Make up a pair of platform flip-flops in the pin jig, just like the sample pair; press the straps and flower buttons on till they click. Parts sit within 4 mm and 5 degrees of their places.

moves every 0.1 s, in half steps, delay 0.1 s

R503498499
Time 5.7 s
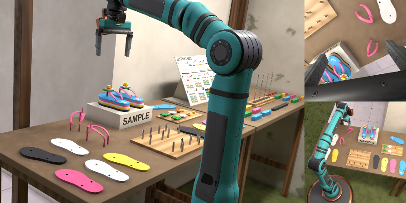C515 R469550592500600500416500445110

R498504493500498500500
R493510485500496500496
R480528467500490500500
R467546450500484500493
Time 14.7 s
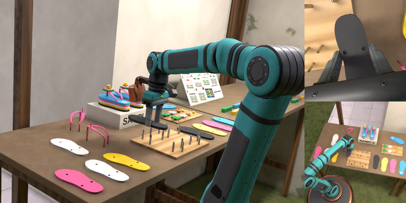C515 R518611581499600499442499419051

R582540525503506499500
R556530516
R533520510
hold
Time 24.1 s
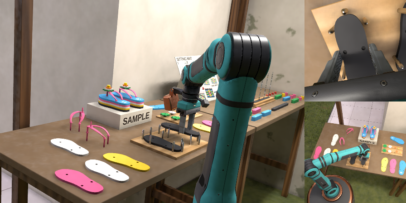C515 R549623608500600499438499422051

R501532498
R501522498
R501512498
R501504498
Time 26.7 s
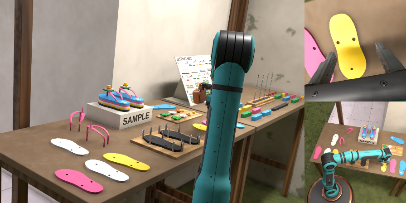C515 R585622650499600500438499422074

hold
hold
hold
hold
R499508497
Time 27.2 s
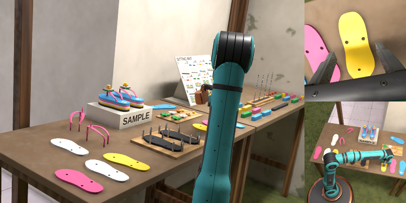C515 R587623653500600500438500422074

R499518496500502500496
R499534496
R499542496501502498496
R499542497
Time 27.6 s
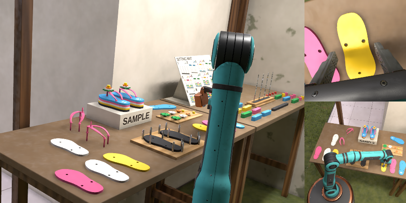C515 R587627652500600500437500422066

R499532497500500500496
R499518497
R499510496500500500496
hold
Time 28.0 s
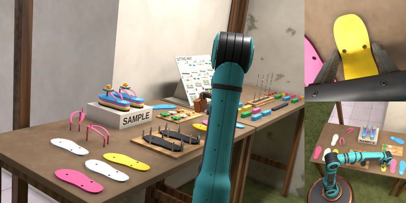C515 R587633652500600500437500422058

R499498497500500500496
hold
R501498498500500500496
hold
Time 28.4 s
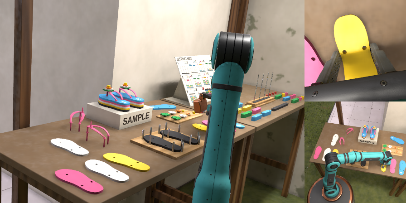C515 R587634652500600500437500422055

R499496497500500500496
R497484497
R493468491500500500496
R477446470
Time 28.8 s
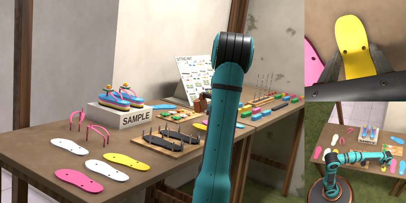C515 R587632652500600499437499422052

R456432446502500501496
R435432421502498501506
R423438406500498500506
R417450400500498500506
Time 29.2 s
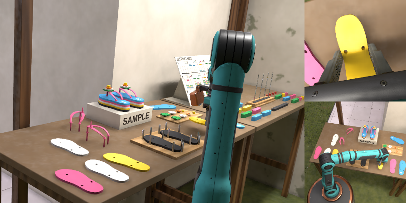C515 R579622643500600500437500422049

R415458395498500499506
R413466394499500502506
R411470393499500502506
R410478391
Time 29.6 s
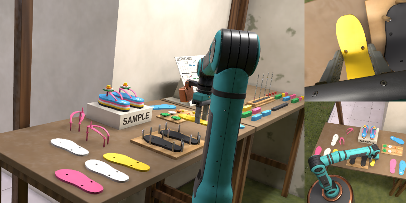C515 R562615623501600500438501422047

R410482391497500501506
R408490390
R409496393499500502506
R410504391
